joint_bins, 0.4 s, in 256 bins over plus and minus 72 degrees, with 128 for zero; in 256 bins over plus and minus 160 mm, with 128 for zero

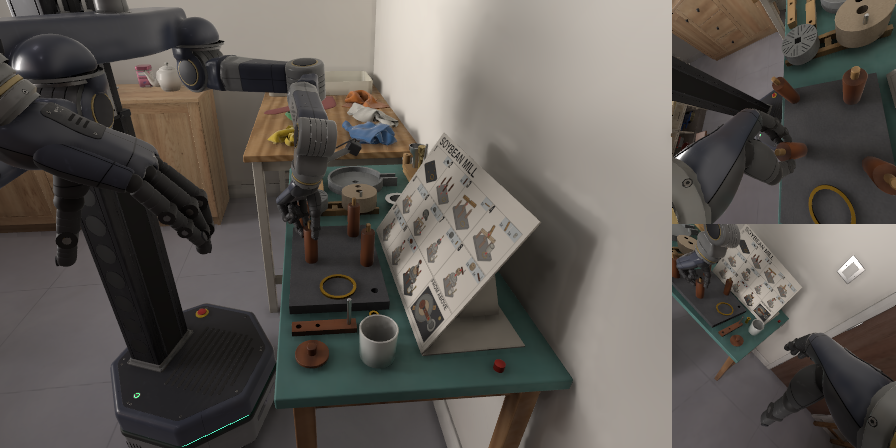R joints 75 90 -42 61 94 -107 -44, 440 -510 1094, 0 0 -100, 82 57 0, 96, tips 15 -12 123, 21 106 124, 4 106 125, -13 107 122, -28 104 102. L joints -12 88 -97 53 102 -102 -155, 457 -66 842, 20 -17 -96, 75 -61 27, 24, tips 14 -28 124, 24 -66 125, 6 -67 125, -10 -43 56, -22 -42 51. Torso joints 499. Base. Camera 707 -766 1301, -23 83 -51, 97 26 -1

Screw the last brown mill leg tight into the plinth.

128 128 128 128 128 128 128 255 128 128 128 128 128 128 128 128 128 128 128 128 128 128 128 130 126 132 127 130 130 150 78 126 149 134 129 116 131 127 115 132 128 128 128 128 128 128 128 128 128 128
